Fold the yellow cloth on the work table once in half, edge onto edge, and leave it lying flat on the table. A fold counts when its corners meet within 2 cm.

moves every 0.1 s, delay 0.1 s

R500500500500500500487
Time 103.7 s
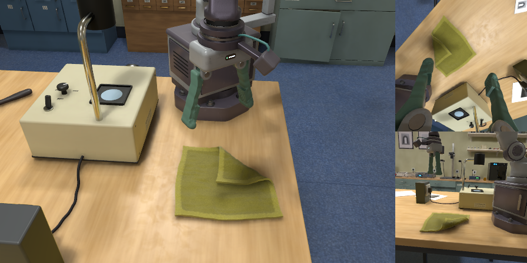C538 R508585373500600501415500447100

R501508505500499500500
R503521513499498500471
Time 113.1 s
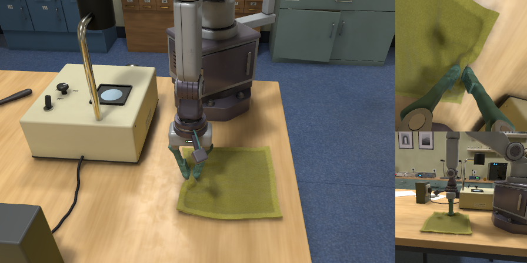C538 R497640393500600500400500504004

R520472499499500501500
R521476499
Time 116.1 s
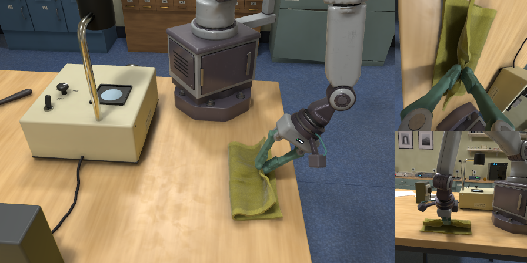C538 R534635392442582502418442503003

R506510500
R506504500500500500522
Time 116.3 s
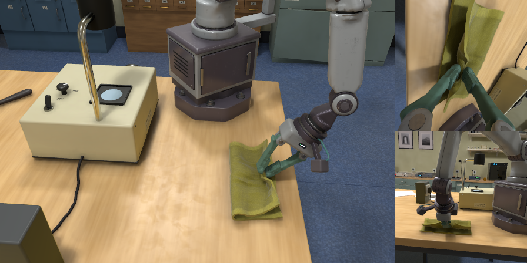C538 R535638392442582502418442503011

R509499500
R511496500500500499505
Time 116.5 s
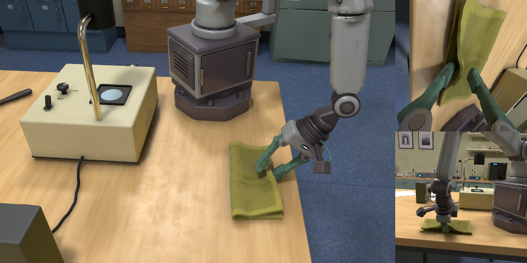C538 R537638392442582502418442503028

R514490500500500497500
R517483499500500495522
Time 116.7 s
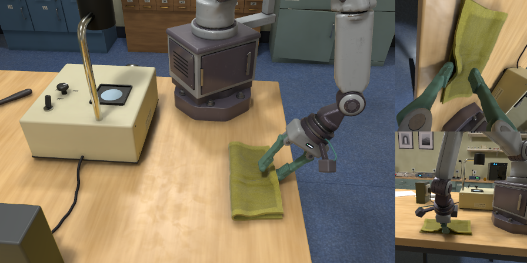C538 R539637392443582502418443503032

R516473499500500493500
R513463500500500491540
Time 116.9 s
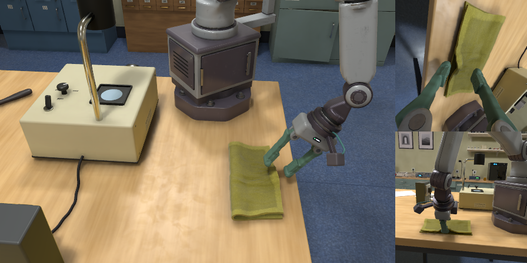C538 R544630391448585502415448503054

R508457500500500490529
R504456500500500490536
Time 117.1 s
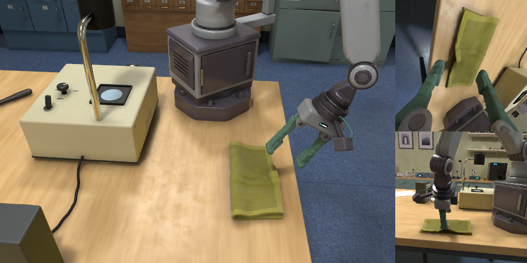C538 R546624392453588501412453503073

R502460500500500491500
R501468500500500493500
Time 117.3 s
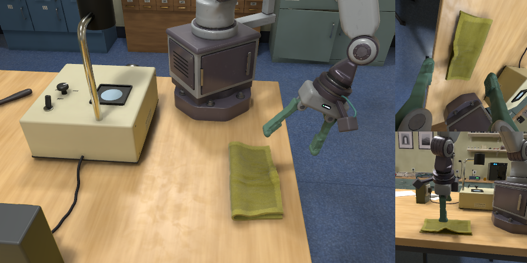C538 R547614391460592501408460503100

R500482500
hold
